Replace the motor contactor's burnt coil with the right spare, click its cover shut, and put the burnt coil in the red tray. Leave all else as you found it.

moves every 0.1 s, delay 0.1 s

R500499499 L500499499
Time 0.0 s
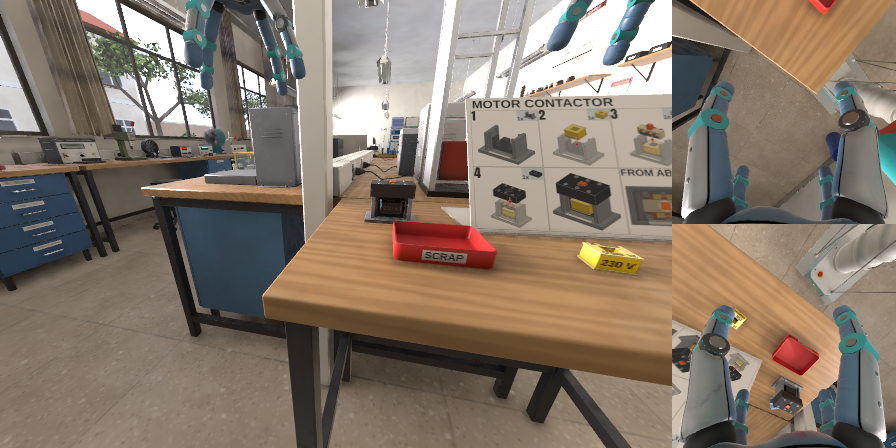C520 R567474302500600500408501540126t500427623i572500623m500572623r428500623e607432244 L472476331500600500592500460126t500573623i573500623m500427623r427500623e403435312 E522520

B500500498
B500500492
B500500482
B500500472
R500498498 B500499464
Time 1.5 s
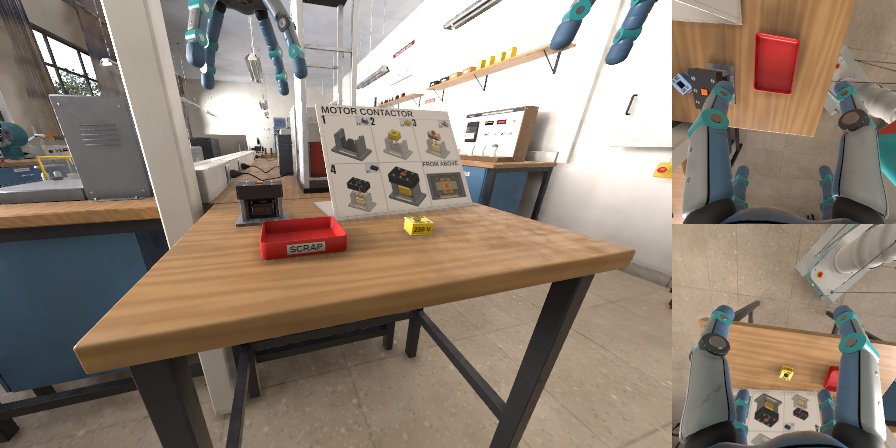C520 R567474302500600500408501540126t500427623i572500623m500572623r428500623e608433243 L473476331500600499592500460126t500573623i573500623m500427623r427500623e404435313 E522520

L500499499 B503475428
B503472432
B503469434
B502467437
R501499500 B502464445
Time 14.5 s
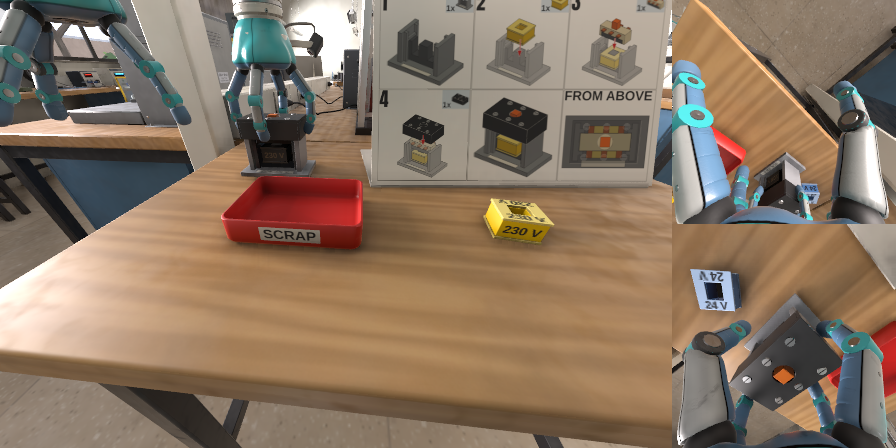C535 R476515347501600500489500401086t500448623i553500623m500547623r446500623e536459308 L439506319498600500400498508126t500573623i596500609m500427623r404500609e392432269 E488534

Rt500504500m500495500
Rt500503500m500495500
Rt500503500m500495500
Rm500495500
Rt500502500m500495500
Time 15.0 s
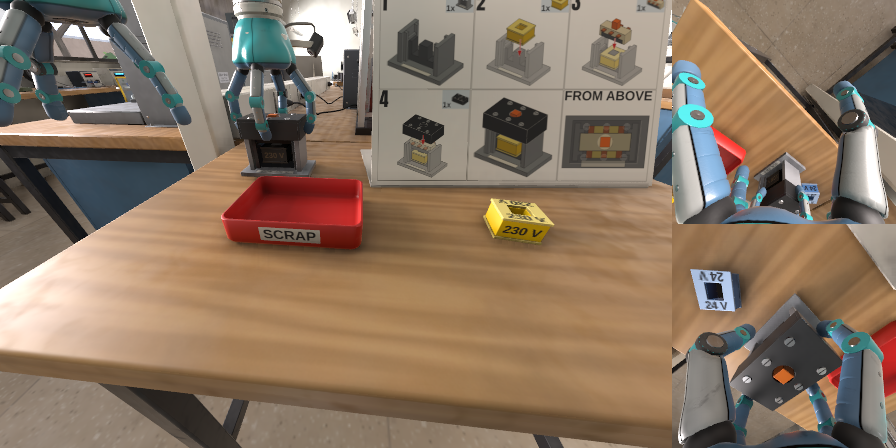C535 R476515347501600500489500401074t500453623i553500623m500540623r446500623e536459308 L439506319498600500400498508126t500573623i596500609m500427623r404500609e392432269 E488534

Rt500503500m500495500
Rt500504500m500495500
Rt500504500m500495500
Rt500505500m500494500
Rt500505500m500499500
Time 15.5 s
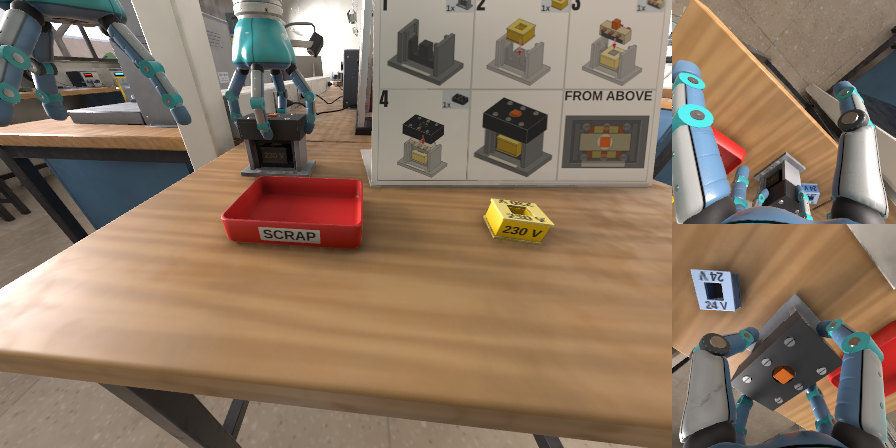C534 R476515347501600500489500401064t500458623i553500623m500535624r446500623e536459308 L439506319498600500400498508126t500573623i596500609m500427623r404500609e392432269 E488534

Rt500505500
Rt500505500
Rt500505500
Rt500505500
Rt500505500
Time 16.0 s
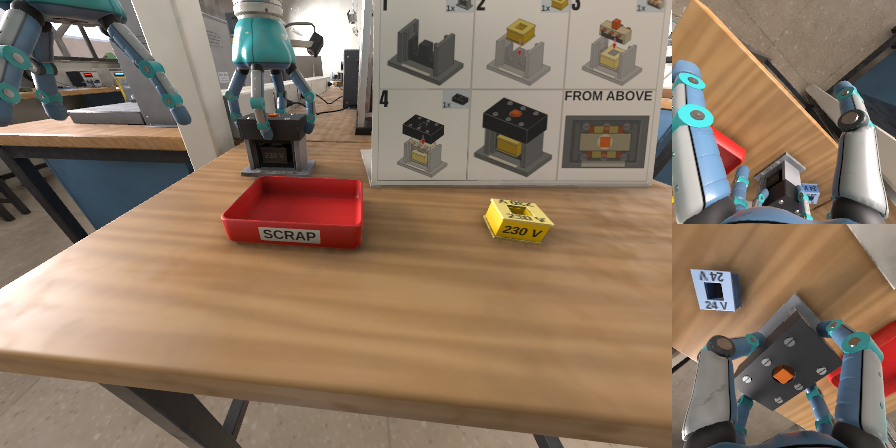C535 R476515347501600500489500401057t500465623i553500623m500536624r446500623e536459308 L439506319498600500400498508126t500573623i596500609m500427623r404500609e392432269 E488534

R500499499t500506499i490500501m500490498r510500501
Rt500518493i469500496m500471489r531500496
Rt500530486i452500486m500457476r549500486
R500499498t500533482i447500480m500454471r553500481e500497500 L500500500500499500500
R500498494t500532483i448500480 L499509504500495500500
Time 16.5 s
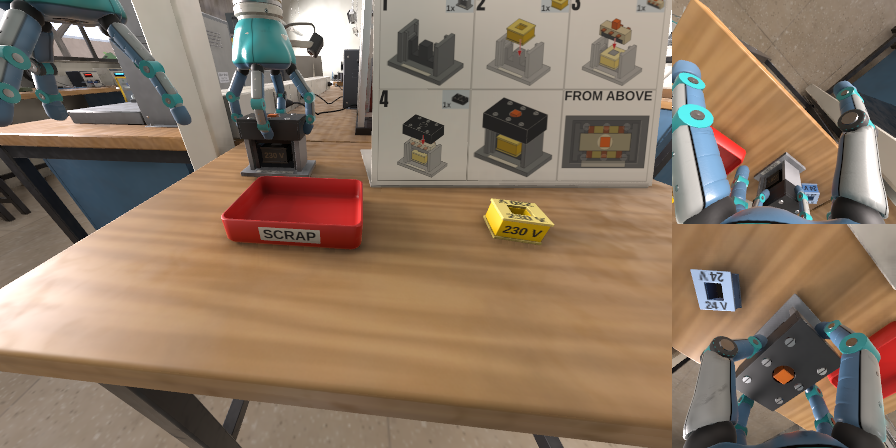C535 R476515347501600500489500401052t500467623i550500623m500533623r449500623e536458308 L439506319498600500400498508126t500573623i596500609m500427623r404500609e392432269 E488534

R499497489m500456472 L499520510500490500500
R499497487 L498530516501486500500
R499497487 L499536519501484500500
R499498487 L502532514500487500500
R499498488 L506523509500492500500
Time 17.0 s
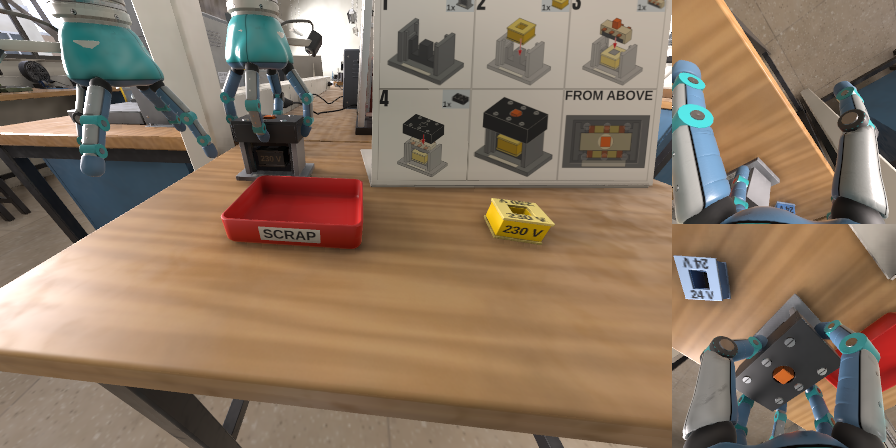C535 R475515342501600500489500401052t500468623i550500623m500533623r449500623e540457309 L439522327498600499401498484126t500573623i596500609m500427623r404500609e397441275 E488534

R499498492 L509516505
L510513502e511506507
L507512500
L502509500
R500498499 L500506499
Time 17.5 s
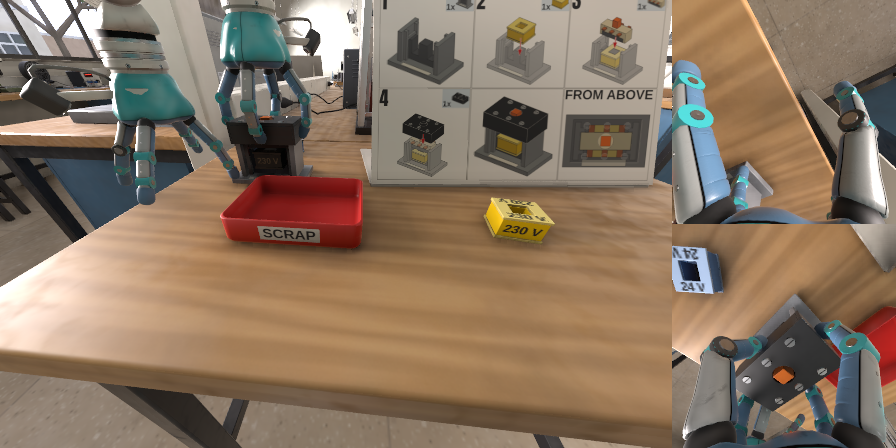C534 R475515340501600500489500401052t500468623i550500623m500533623r449500623e540457310 L442529329499600500402499482126t500573623i596500609m500426623r404500609e401445279 E488534

L500506499
hold
Lm500502501
L501504498
R500496499
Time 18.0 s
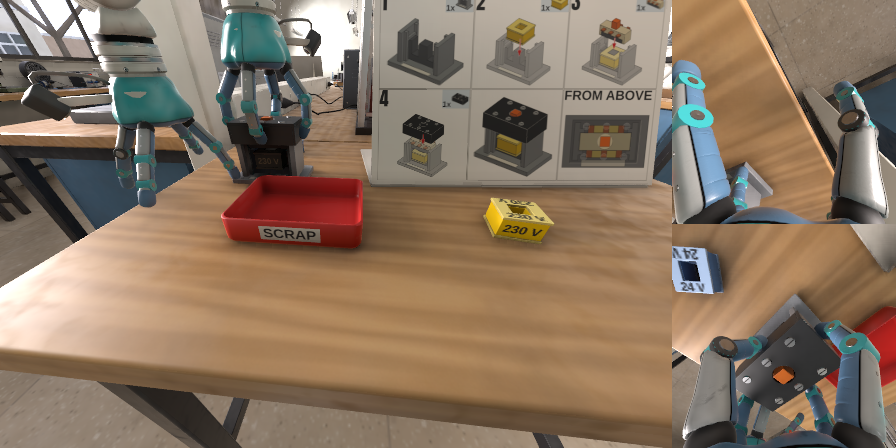C534 R475515340501600500489500401052t500468623i550500623m500533623r449500623e540457310 L442529329501600500402501482126t500573623i596500609m500426622r404500609e400445278 E488534

R500494499 Lm500503502
R500492499
R500490499
R500492499 Lm500504502
R500494500
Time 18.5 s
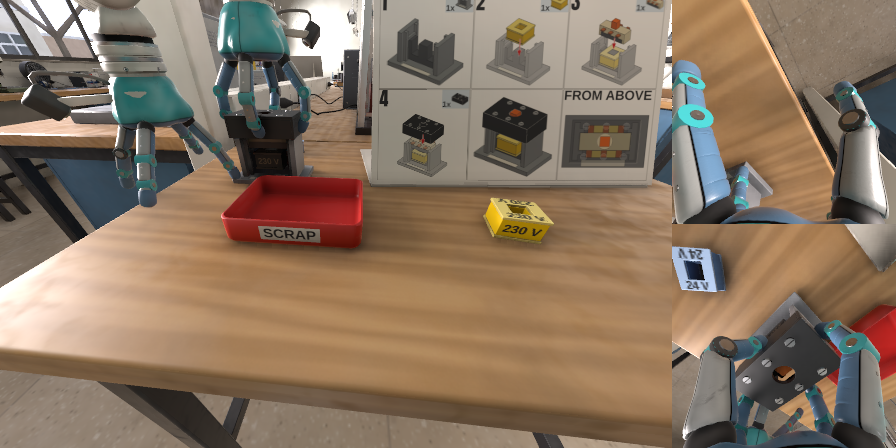C534 R475512340500600500489500401052t500468623i550500623m500533623r449500623e540456310 L442529329501600500402501481126t500573623i596500609m500426623r404500609e400445278 E488534

R501496501
hold
Lm500504501
Lm500505501
hold
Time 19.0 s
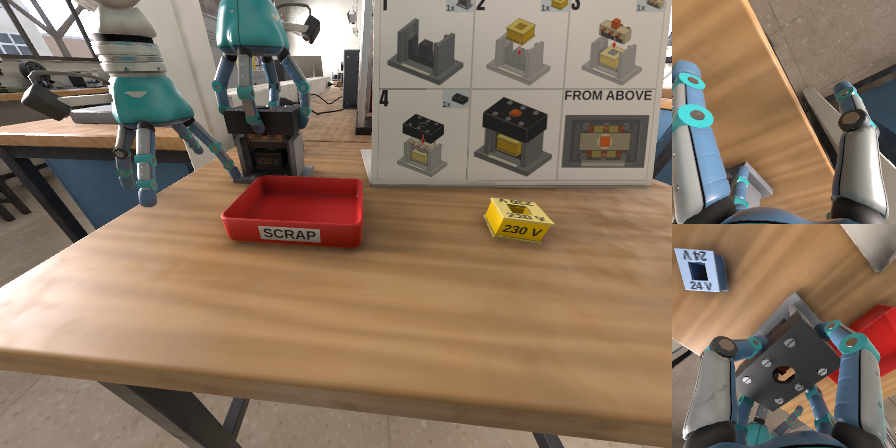C534 R475511340501600500489500401052t500468623i550500623m500533623r449500623e540455310 L442529329501600500402501481126t500573623i596500609m500426623r404500609e400445278 E488534

hold
Lm500505502
hold
hold
R500488500 L499498498t500492500m500512501
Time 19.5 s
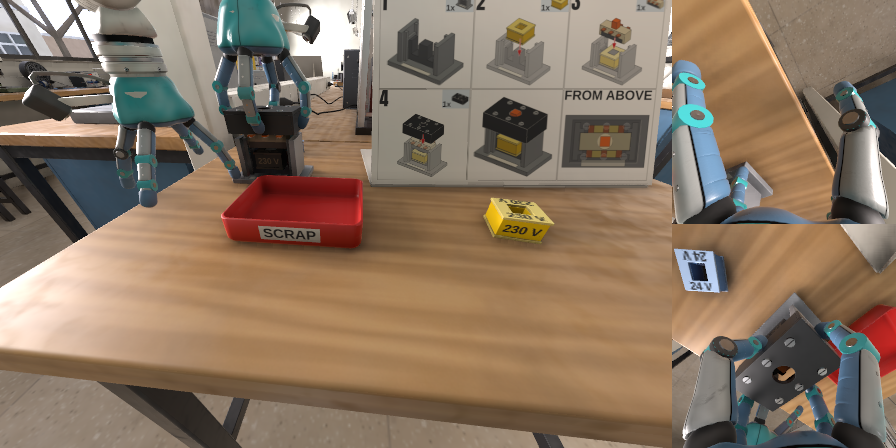C534 R475511340501600500489500401052t500468623i550500623m500533623r449500623e540455310 L442529329501600500402501481126t500573623i596500609m500426622r404500609e400445278 E488534

R503477498 L498493498t500488500m500515501
R514475483500497500500t500531484i449501480r552501481e523481504 L493487497t500489500
R528480466500493500500e543481509 L489482496t500491500m500512500
R537494457500491500500i449501480m500456473r552501481e549491510 L488472496t500493500m500512500
R540508454500491500500i449501480r552501481e550498507 L490468497500501501500m500512500
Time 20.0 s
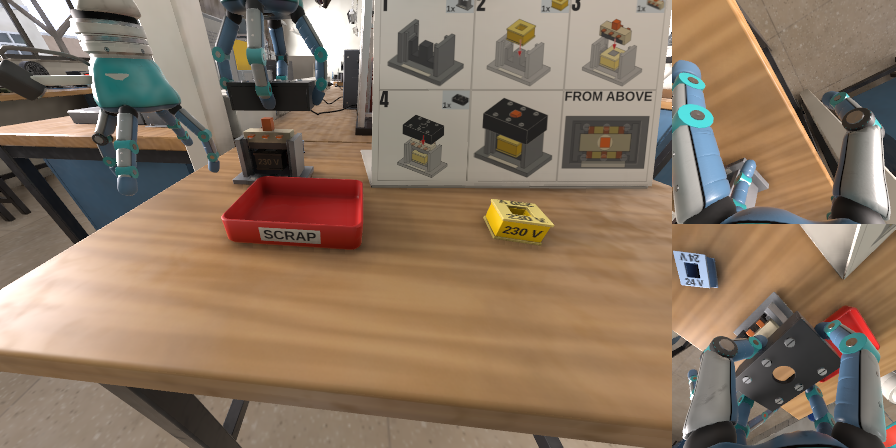C534 R485503328500600501498501400052t500468623i550500623m500533623r449500623e555448312 L438522328498600500402498482099t500557624i596500609m500445623r404500609e397441276 E488534

R540515453499490500500i449501480r552501481 L499475500500508500500t500495499m500505500
R541515452499490499500i449501480r552501481 L509486502500516500500t500494500m500505500
R540515452499490500500i449501480r552501481 L519489505500526500500t500492500
R540516452499490500500i449501480r552501481 L524488506500534500500t500500501m500507500
R541516453499490499500i449501480r552501481e531503497 L529486507500540500500t500488499i497500503m500524496r503500503
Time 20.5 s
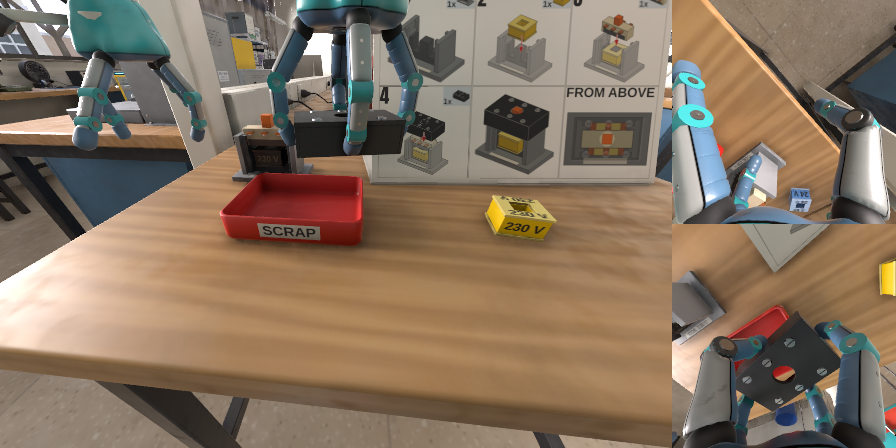C535 R506510303500600500516500401052t500468623i550500623m500533623r449500623e577449313 L444512330499600500402499519082t500549624i596500609m500454623r404500609e400438276 E488534

R540516454499491499500i449502480r552502481e527502496 L531484508500543500500t500498500i501500500m500501500r499500500
R537519456499491500500i449502480r552502481 L532484509500545500500m500495500
R532524461499491500500i449502480r552502481 L531485509500545500500t500501500m500490501
R521523475i449502480r552502481 L531484509500545500500t500501500m500494501
R510521487500498500500i449502480r552502481 L531484508499544500500m500497500
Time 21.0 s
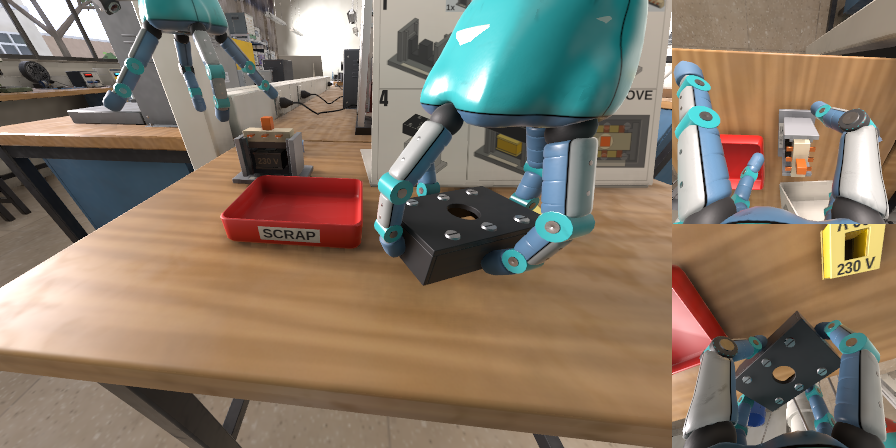C534 R524523282500600500530500405052t500468623i550500623m500533623r449500623e588455311 L461505335499600501448499585076t500546623i595500610m500456623r405500610e413440282 E488534

R504518495i449502480r552502481 L529485507499542500500
R501515498i449502480r552502481 L526487506500538499500
R500508499i449502480r552502481 L521489505500530499500
Ri449502480r552502481 L515492503500521500500
Ri449502480r551502481 L508495501500511500500
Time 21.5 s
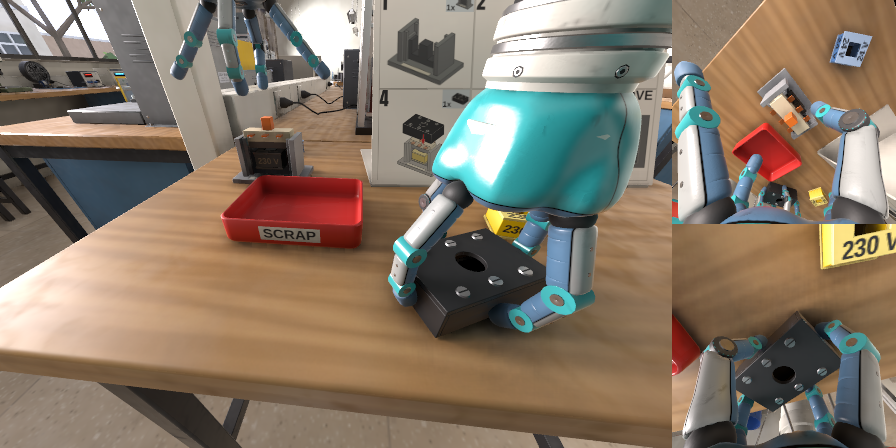C534 R525529281500600500531500405052t500468623i550500623m500533623r449500623e588460312 L474499338500600500508500600079t500546623i595500610m500454623r405500610e426442284 E488534

Ri449502480r552502481
Rt500531485i449502481r552502481 L500499500
Ri449502480r551502481
Ri449502480r551502481
Rt500526489i453502484m500460480r548502484
Rt500518494i464502494m500465486r536502494
Rt500503502i491502502m500488500r510502503
Rt500476505i526500499m500517505r475500498
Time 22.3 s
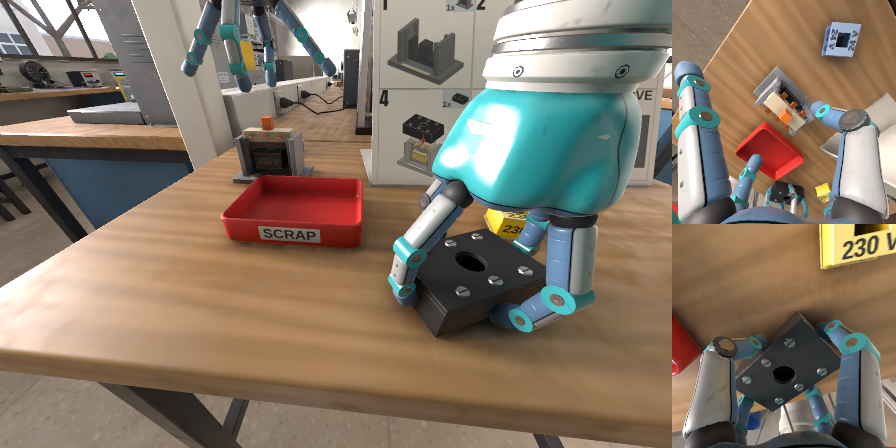C534 R525529281500600500531500405053t500467623i551500623m500533623r448500623e588460312 L474499339500600500511500599079t500546623i595500610m500454623r405500610e426443284 E488534

Rt500463501i537500492m500537500r460500489
Rt500465498i540500486m500535498r464500488
Rt500480496i525500486m500530496r475500487
Rt500491497i513500490m500518495r488500491
Ri505500496m500508497
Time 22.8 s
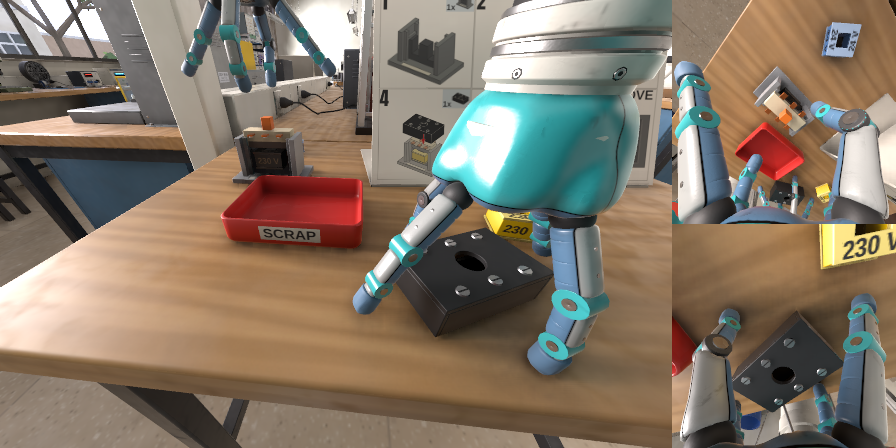C535 R525530281500600500531500405124t500430624i592500613m500567625r409500613e588460312 L474499339500600500511500599079t500546623i595500610m500454623r405500610e426443284 E488534

R500497500i503500497m500504499 L500500499t500496500m500504500
R500486500i503500497 L501512499500501500500t500495500m500505500
R501474501500501500500t500505500i503500497m500495500r499500499 L501524500m500505500
R508470506500504500500t500513500m500487500 L501528500t500495500m500505500
R518473514500509500500m500488500 L500524499t500495500m500505500
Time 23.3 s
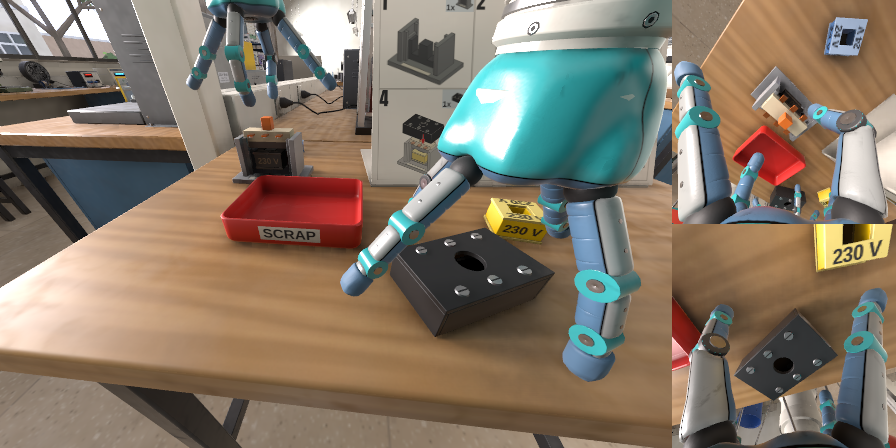C534 R525523282500600500530500405126t500429623i592500612m500570623r404500609e591454310 L474506339500600499512501599070t500541624i595500610m500458623r405500610e426447285 E488534

R528481523500518500500t500510500m500488500 L501513499t500495500m500505500
R535490530500525500500t500507500m500488500 Lt500494500m500505500
R538496533500527500500t500506500m500488500 Lt500494500m500505500
R537499532500525500500t500505500m500488500 Lt500494500m500505500
R530500525500520499500t500506500m500488500 Lt500494500m500505500
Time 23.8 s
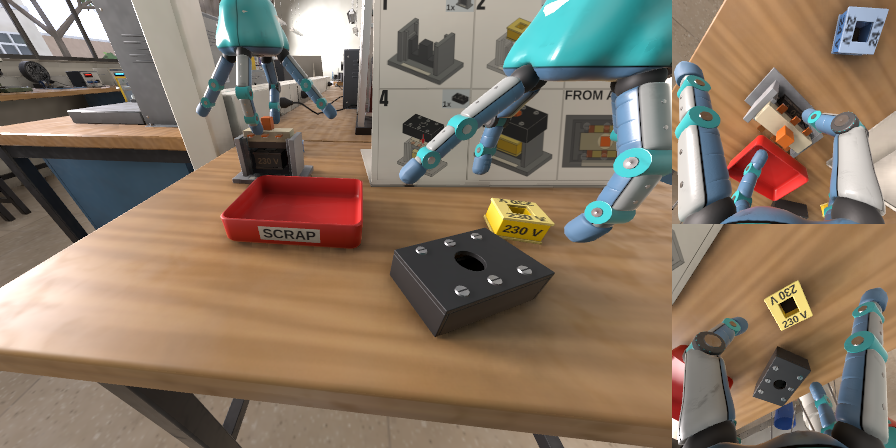C534 R542516296500600500491500400093t500445623i593500612m500551623r404500608e615449296 L474511339500600499512501599055t500533624i595500610m500465623r405500610e426449286 E488534

R521500518501514499500t500507500m500488500 L500499499t500494500m500505500
R511499509501508500500t500508500m500495500 Lt500494500m500505500
Rt500508500m500495500 Lt500494500m500505500
Rt500508500 Lt500494500m500505500
R500499499t500509500 Lt500494500m500505500
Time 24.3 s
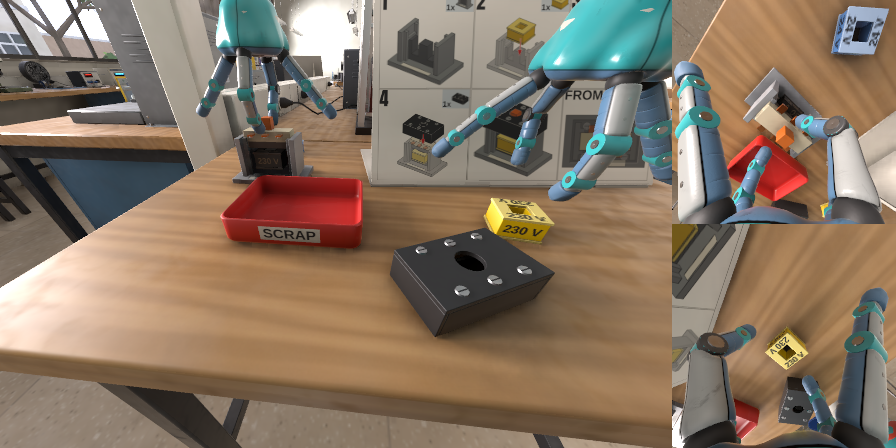C534 R550516303500600500473500404071t500455623i593500611m500540623r404500608e620449292 L474511339500600500512500599039t500524624i595500610m500472623r405500610e426449286 E488534

Rt500505499m500490498r501500501 Lt500494500m500505500
Rt500503500m500499500r500500501 Lt500494500m500505500
Rt500501500i502500498 Lt500494500m500505500
Rt500501500 Lt500494500m500505500
Lt500494500m500505500
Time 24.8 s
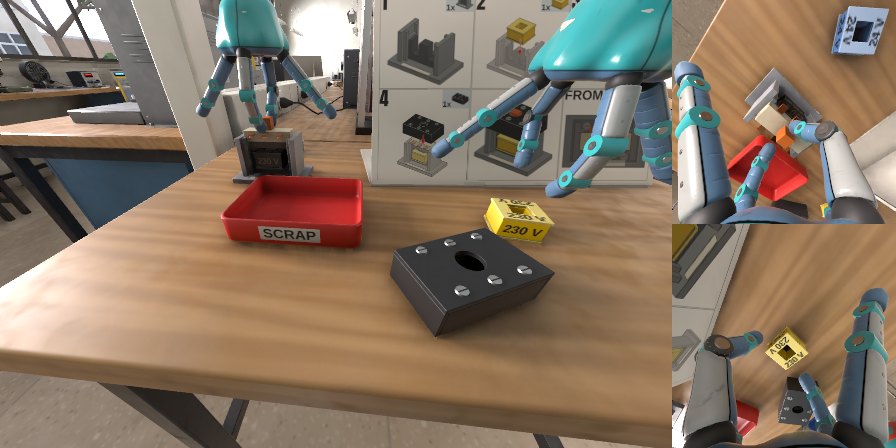C534 R550517303500600500473500404061t500462623i593500612m500536623r404500609e620449292 L474511339500600499512500599023t500515624i595500610m500479623r405500610e426449286 E488534

Ri502500498r499500499 Lt500499499m500505500
Ri502500498r498500498 Lm500505500
Ri502500498 Lm500505500
Lm500505500
Lm500505500
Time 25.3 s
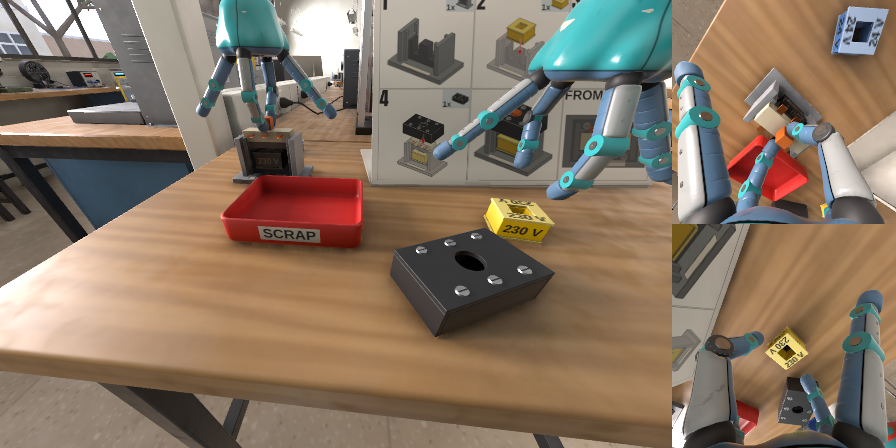C534 R550517303500600500473500404061t500462623i591500613m500537623r405500610e620449292 L474511339500600499512500599015t500514623i595500610m500486623r405500610e426449286 E488534

Lm500506500
Lm500506500
Lt500496498i501500499m500506497r499500499
Lt500487493i499500501m500517488r501500501
Lt500479487i496500503m500527479r504500503
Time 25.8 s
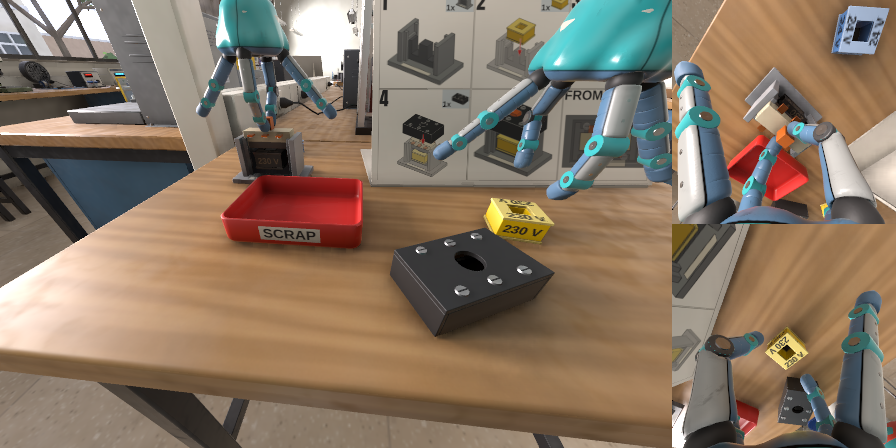C534 R550517303500600500473500404061t500462623i590500614m500537623r406500610e620449292 L474511339500600499512501599011t500514623i595500610m500490624r405500610e426449286 E488534

Lt500478486i494500505m500528477r506500505
Li494500505m500528478r506500505
Li495500504r505500504
Li495500503r505500503
hold
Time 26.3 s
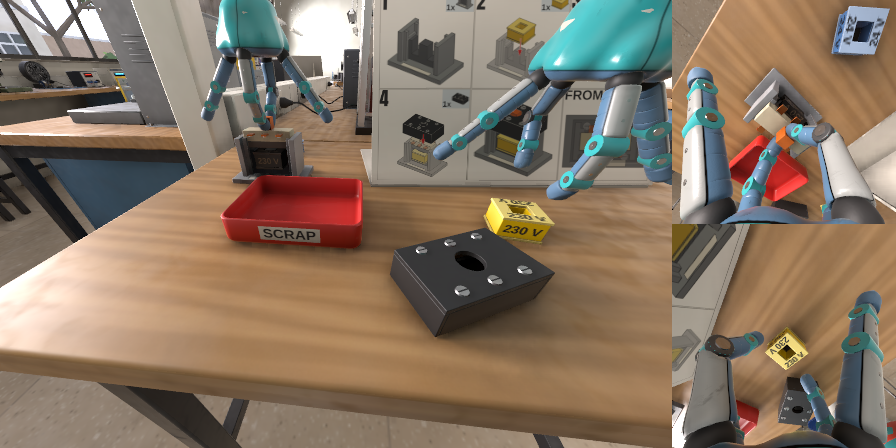C535 R550517303500600500473500404061t500462623i590500614m500537623r406500610e620449292 L474511339500600499512500599008t500512622i588500615m500491622r412500615e426449286 E488534

R500498499
L501497500i495500503r505500503
hold
Li494500503r506500503
hold
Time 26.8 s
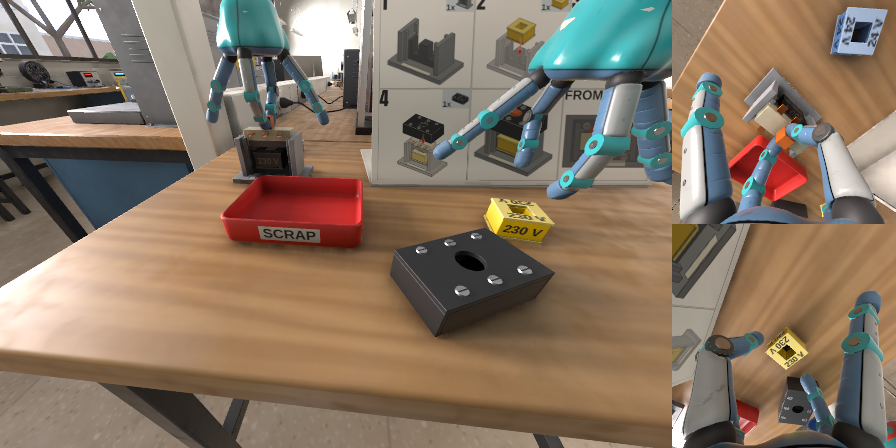C535 R550516303500600500473500404061t500462623i590500614m500537623r406500610e620449292 L475511339500600499512501599008t500512622i582500619m500491622r419500619e426449286 E488534

hold
L500486499i496500502r504500502
L498476495
L491476478
L483484459500499500500
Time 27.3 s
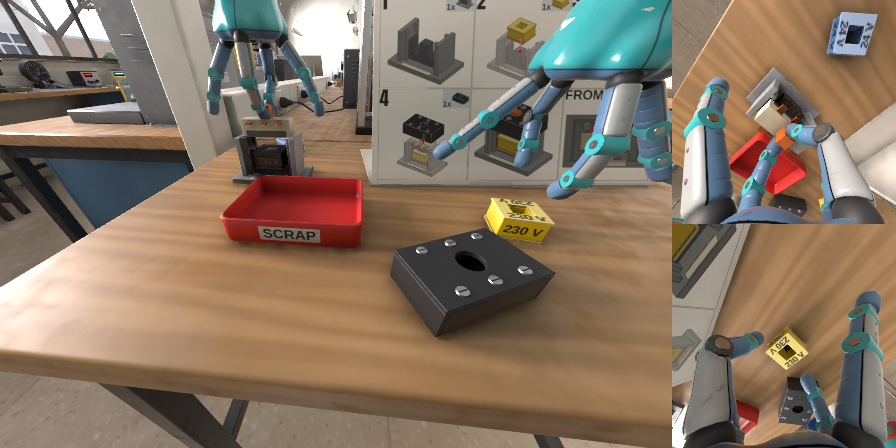C535 R550516303500600500473500404061t500462623i590500614m500537623r406500610e620449292 L474505337500600500512500599008t500512622i576500622m500491622r424500622e422444284 E488534

R499498498 L477495447
L476507442500499500500e452485480
R500499499 L475514440
L475515440499499500500
L476518442499498500500
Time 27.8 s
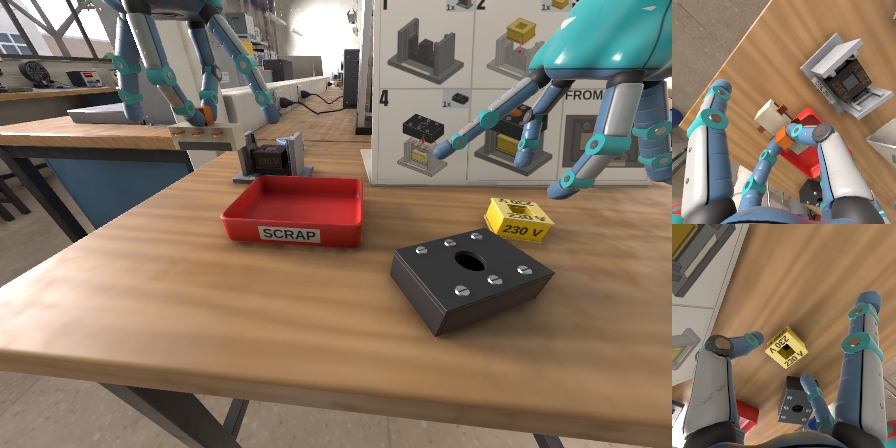C534 R550516303500600500473500404061t500462623i590500614m500537623r406500610e620449292 L461507308500600500510500599008t500512622i575500622m500491622r425500622e397437274 E488534

L478521446
L484524461
L491524478
L497521491
L500517497t500482489m500524483
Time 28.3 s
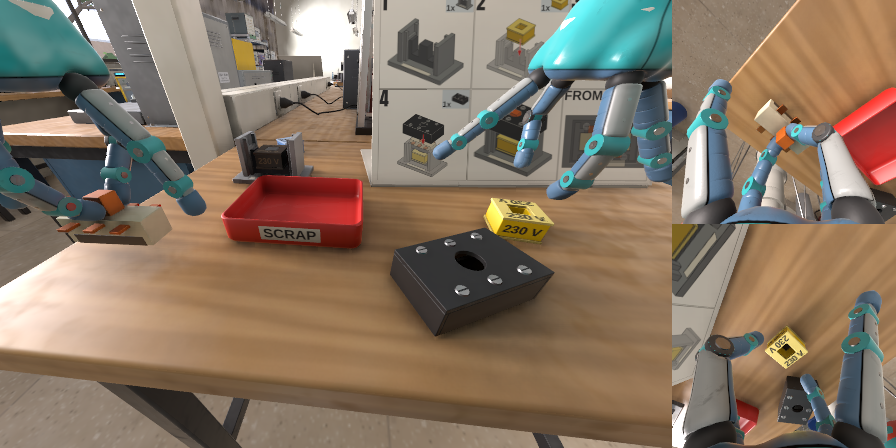C534 R550516303500600500473500404061t500462623i590500614m500537623r406500610e620449292 L452520288500600500509500600008t500512622i575500622m500491622r425500622e387441269 E488534

L500509499t500492496m500511494
Lt500501500m500499500
L500497500t500502500m500498500
L500496500t500503500m500498500
Lt500504499m500497499
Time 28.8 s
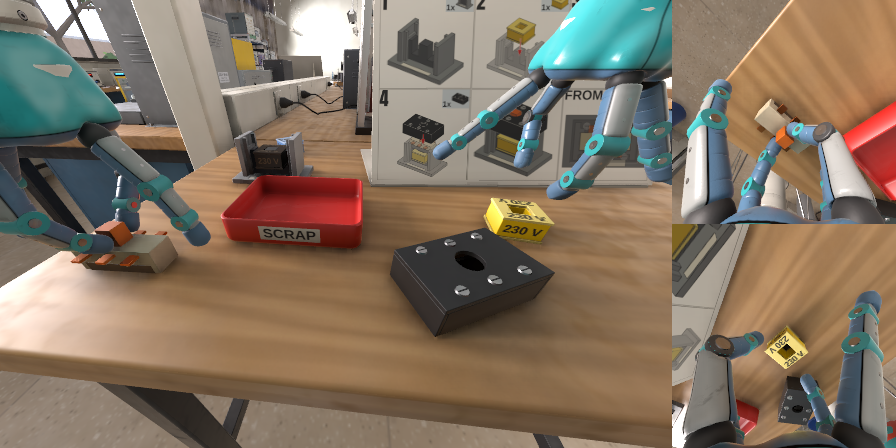C534 R550516303500600500473500404061t500462623i590500614m500537623r406500610e620449292 L452523288500600499509501600013t500514623i575500622m500488623r425500622e387443270 E488534

L500496499t500505500i509500495m500493499r491500495
L500489499t500503500i513500493m500493500r487500493e500491497
L501480500i514500492r486500492
L507473514t500509501i512500492m500489501r488500492
L514472533t500516500i509500493m500484500r491500493
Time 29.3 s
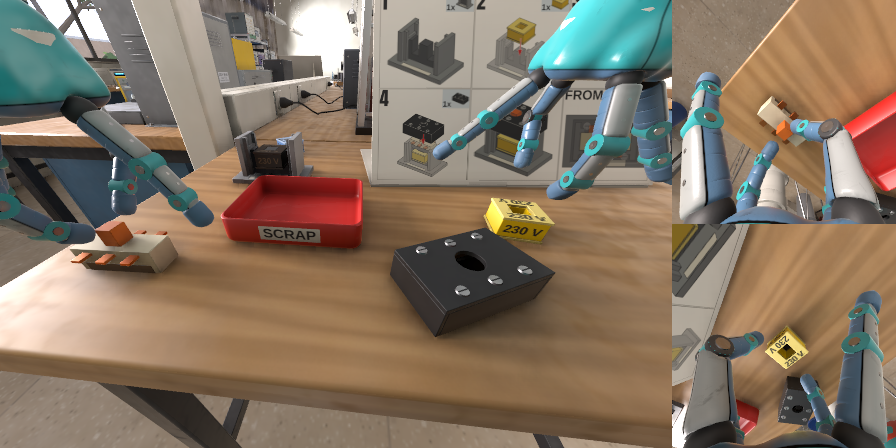C534 R550516303500600500473500404061t500462623i590500614m500537623r406500610e620449292 L453517288500600500508500600025t500519623i588500616m500481623r412500616e388438269 E488534

L520479547500501500500t500514500i507500494r493500494
L523489552m500490500
L524494554500501500500t500503500
L524495555
L523495554501501500500
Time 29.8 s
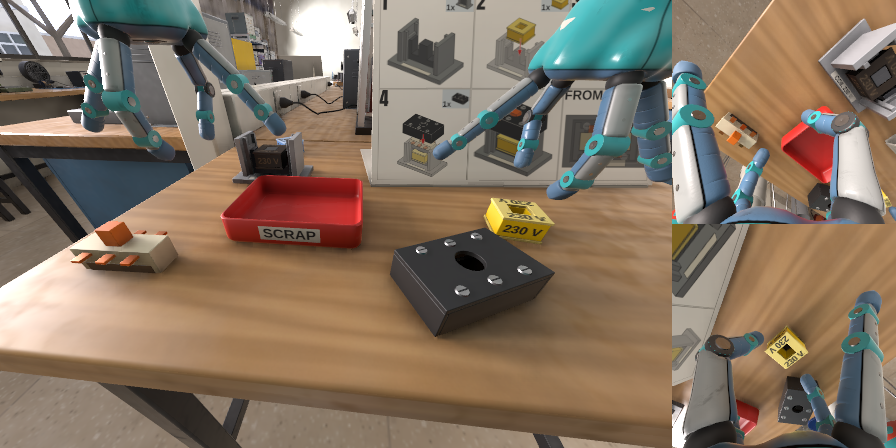C534 R550516303500600500473500404061t500462623i590500614m500537623r406500610e620449292 L464510315500600499510501599055t500534623i596500609m500466623r404500609e406441280 E488534

L522495552
L518496542501501500500
L514497531
L508498518
hold
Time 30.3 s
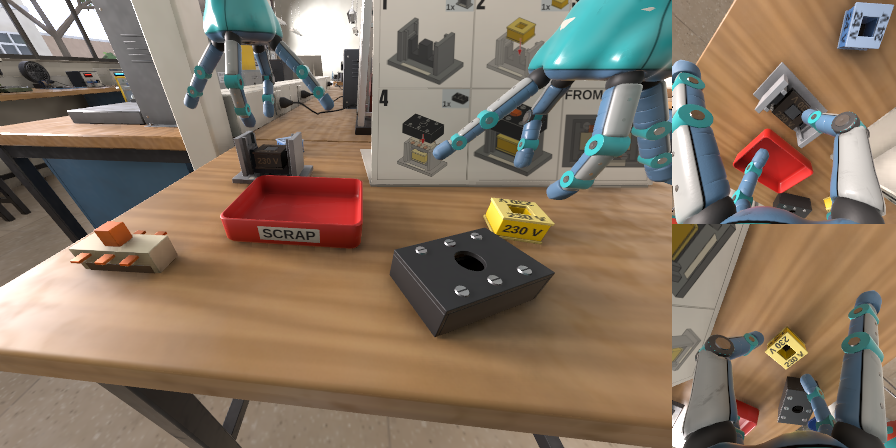C535 R550516303500600500473500404061t500462623i590500614m500537623r406500610e620449292 L474508338500600499512501599056t500535623i596500609m500466623r404500609e426448285 E488534

hold
hold
R498506497500501500500e497500503 L500507500
R497513495 L500517500
R496515495500501500500 L500526499
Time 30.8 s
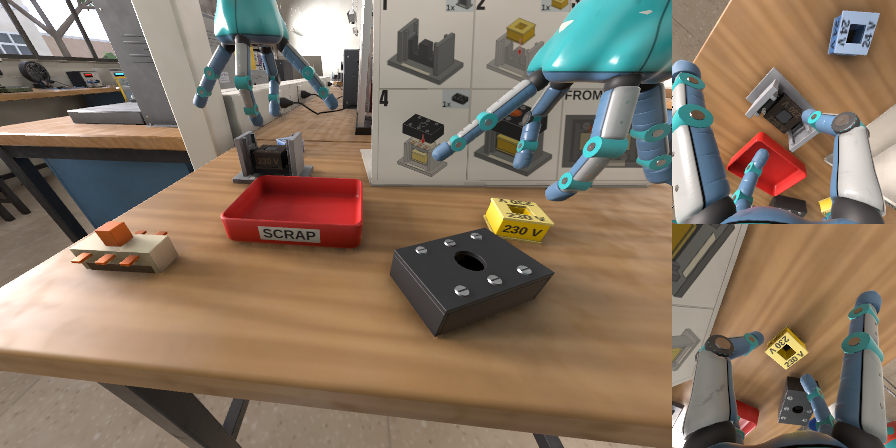C534 R549519302500600500473500404061t500462623i590500614m500537623r406500610e619450293 L475511339500600500512500599056t500535623i596500609m500466623r404500609e426450286 E488534

R497517495500502500500t500504500i506500495m500496500 L500528499t500496500m500504500
R498519496t500505500m500495500 L500524499t500495500m500505500
R500519498t500505500m500495500 L500517499m500505500
R500511499t500505500i503500497m500495500 L500509499t500495500m500505500
R500503499t500505500m500495500 Lt500495500m500505500
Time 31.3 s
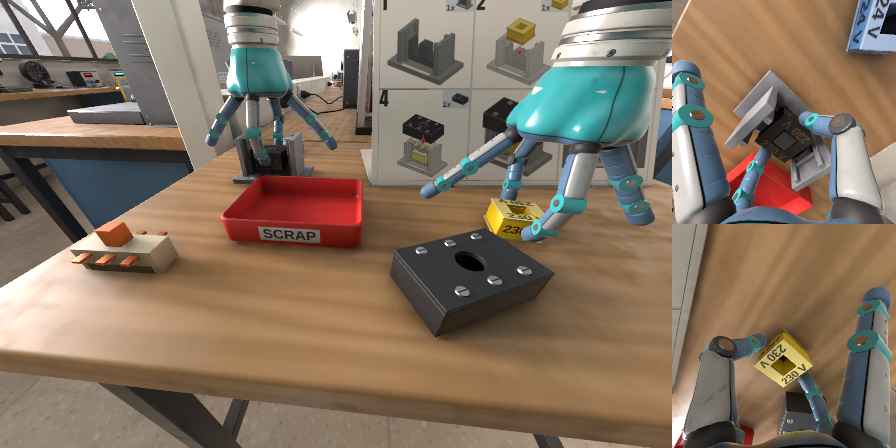C535 R548529301500600500471500404052t500467623i595500610m500532623r406500610e618455296 L475524339500600500511500599047t500530623i596500609m500470623r404500609e426456287 E488534

Rt500505500m500495500 Lt500495500m500505500
Rt500505500m500495500 Lt500501500m500505500
Rt500505500m500495500 Lt500496498m500506498
Rt500501500m500499500 Lt500489496i496500503m500514494r504500503
Rt500506498i502500498m500490497r499500499 Lt500483493i495500504m500521490r505500504
Rt500512495i499500500m500482492r502500501 Lt500483493i495500504m500522490r505500504
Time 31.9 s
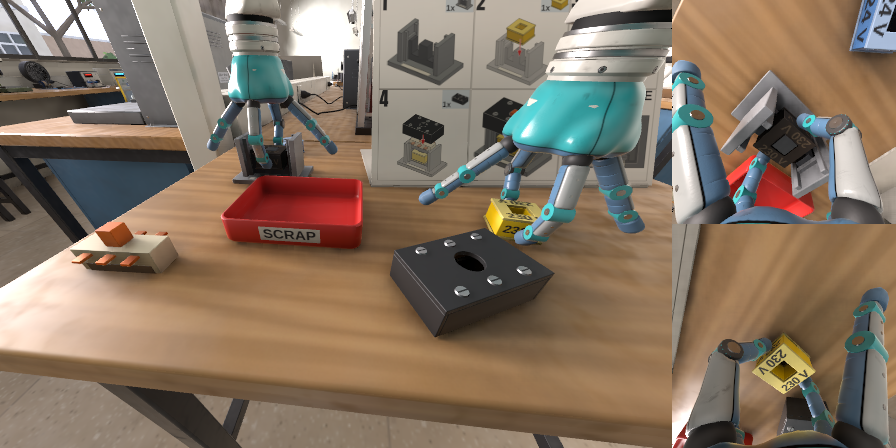C534 R548529301500600500471500404042t500473624i593500611m500528624r406500610e618455296 L474524339500600500512500599039t500527623i594500610m500474623r406500610e426456287 E488534

Rt500516493i497500502m500476489r505500504 Lt500483493i495500504m500522490r505500504
Rt500516493i496500503r506500504 Li495500504r505500504
Rt500517493i497500502m500477490r504500503 Li494500504r506500504
Ri498500501r502500502 Li494500504r506500504
R500496499r501500500 L500496499i494500504r506500504
